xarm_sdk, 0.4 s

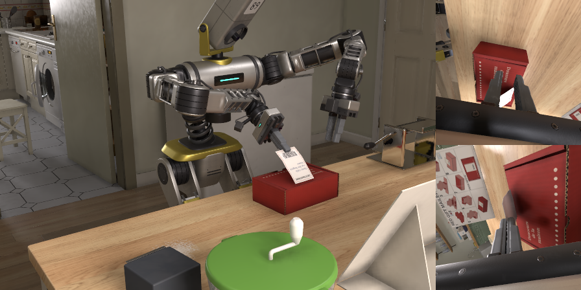R 410 -5 924, 82 4 -58, -57 -3 -82, 0. L 448 148 942, 0 -26 -97, 100 1 0, 20. Base. Camera 1569 -971 1397, -81 51 -29, 54 84 -3
right.set_servo_cartesian([409.8, -5.5, 924.0, -125.1, -0.1, -87.3])
right.set_gripper_position(0)
left.set_servo_cartesian([447.8, 147.8, 942.1, -179.9, 15.0, 90.7])
left.set_gripper_position(158)
base.move(0.0, 0.0, 0.0)

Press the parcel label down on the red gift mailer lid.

right.set_servo_cartesian([399.0, -5.9, 893.9, -125.2, -0.1, -87.3])
left.set_servo_cartesian([450.9, 120.7, 931.6, -179.9, 15.0, 91.2])
base.move(0.0, 0.1, 0.0)
